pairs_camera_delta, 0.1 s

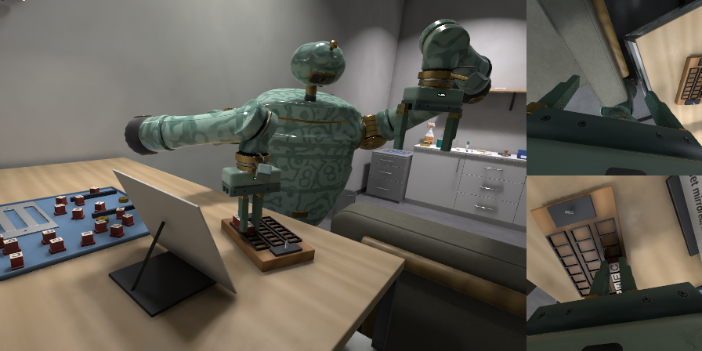R -29 102 615, -6 97 25, -88 7 -47, 17. L 353 -68 648, -6 97 25, -98 -1 -20, 110. Base. Camera 301, 6 -97 -24

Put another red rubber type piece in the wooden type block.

R: position x=+0 y=+1 z=+1 rotation rx=+0.0 ry=-0.1 rz=+0.0 grip=-4 | L: position x=+1 y=+0 z=+0 | base forward=+0 left=+0 turn_left=+0.0
